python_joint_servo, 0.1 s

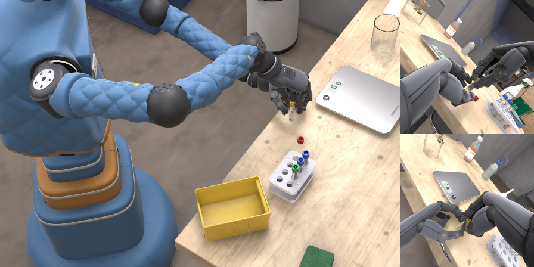R joints 120 39 -120 92 70 -61 77, 652 -259 76, 1 0 -100, 96 -28 1, 5, tips 15 34 123, 24 53 124, 6 60 124, -14 43 57. L joints 67 -14 -72 39 43 4 96, 652 -258 41, 2 -99 -10, -100 -2 0, 22, tips 17 -26 124, 25 -64 125, 6 -65 125, -13 -41 60. Torso joints 309. Camera 314 -1375 1409, 5 62 -78, 98 -17 -7
right.servo_j([2.089, 0.677, -2.090, 1.598, 1.215, -1.069, 1.343])
right.gripper.move(0.005)
right.move_thumb(0.015, 0.034, 0.123)
right.move_index(0.024, 0.053, 0.124)
right.move_middle(0.006, 0.060, 0.124)
right.move_ring(-0.014, 0.043, 0.057)
left.servo_j([1.168, -0.240, -1.252, 0.686, 0.746, 0.062, 1.671])
left.gripper.move(0.022)
left.move_thumb(0.017, -0.026, 0.124)
left.move_index(0.025, -0.064, 0.125)
left.move_middle(0.006, -0.065, 0.125)
left.move_ring(-0.013, -0.041, 0.060)
torso.move(0.309)

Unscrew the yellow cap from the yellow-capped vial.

right.servo_j([2.085, 0.678, -2.091, 1.599, 1.214, -1.065, 1.344])
right.gripper.move(0.000)
right.move_thumb(0.015, 0.051, 0.117)
right.move_index(0.024, 0.049, 0.123)
right.move_middle(0.006, 0.047, 0.119)
right.move_ring(-0.013, 0.043, 0.057)
left.servo_j([1.168, -0.240, -1.253, 0.684, 0.747, 0.062, 1.671])
left.move_thumb(0.017, -0.028, 0.124)
left.move_index(0.026, -0.065, 0.125)
left.move_middle(0.006, -0.066, 0.125)
left.move_ring(-0.013, -0.040, 0.065)
